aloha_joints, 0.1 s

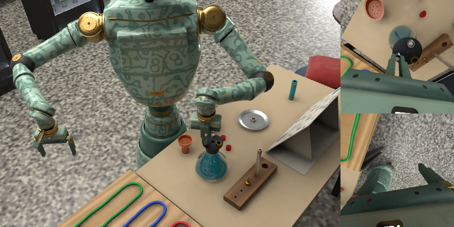R joints 51 68 -59 105 104 -101 64, 415 -390 213, 0 0 -100, 0 -100 0, 110. L joints 44 40 -54 118 105 -132 -83, 379 190 206, -1 1 -100, 22 98 0, 11. Torso joints 387. Base. Camera 1341 94 1213, -75 -3 -67, 1 100 -6
[0.766, 0.705, -0.949, 2.057, 1.824, -2.299, -1.453, 0.10, 0.886, 1.191, -1.025, 1.828, 1.815, -1.763, 1.123, 1.00, 0.387, 0.000, 0.000, 0.000]

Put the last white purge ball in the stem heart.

[0.765, 0.703, -0.948, 2.054, 1.822, -2.297, -1.456, 0.08, 0.886, 1.190, -1.025, 1.828, 1.815, -1.763, 1.123, 1.00, 0.387, 0.000, 0.000, 0.000]
